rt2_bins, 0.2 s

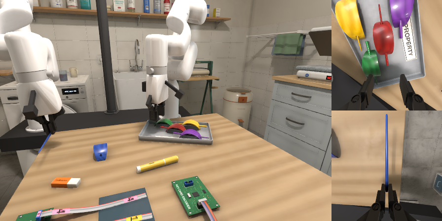R 400 -156 73, -1 8 -100, 7 -99 -8, 6. L 347 207 76, 0 0 -100, 80 -60 0, 54. Camera 1013 92 309, -93 21 -32, 22 98 0

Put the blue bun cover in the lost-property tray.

0 119 132 132 152 134 143 255 147 100 128 128 128 98 100
